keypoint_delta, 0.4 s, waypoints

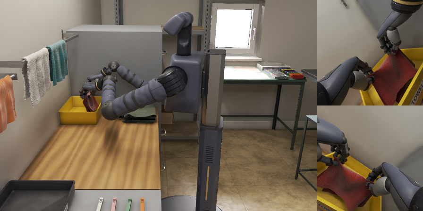R -433 580 1920, -27 96 -11, -96 -27 -6, 4, tips 16 42 122, 21 60 125, 4 62 126, -12 56 122, -27 57 110. L -430 580 1795, -41 88 22, 79 47 -39, 3, tips 18 -43 122, 22 -61 126, 3 -60 126, -13 -54 122, -27 -55 109. Base. Camera 731, 0 33 94, 100 -1 0

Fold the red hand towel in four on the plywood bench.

R474535499497500500506502500t503521490i499484494m500491496r500499500l500500500 L473535500500501499507506496t500479490i499518493m501508496r500500500l500500500 B500500500
